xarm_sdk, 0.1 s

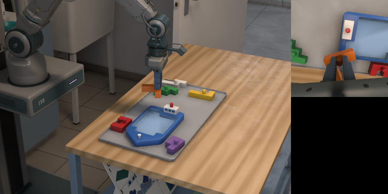R 576 104 115, 1 1 -100, 24 -97 0, 13. Base. Camera 1289 -1291 885, -43 78 -46, 88 48 0
arm.set_servo_cartesian([576.3, 104.5, 114.8, -179.8, -0.5, 13.7])
arm.set_gripper_position(97)
base.move(0.0, 0.0, 0.0)

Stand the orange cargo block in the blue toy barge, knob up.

arm.set_servo_cartesian([582.0, 71.1, 114.6, -179.8, -0.5, 34.8])
arm.set_gripper_position(2)
base.move(-0.2, 0.0, 0.0)
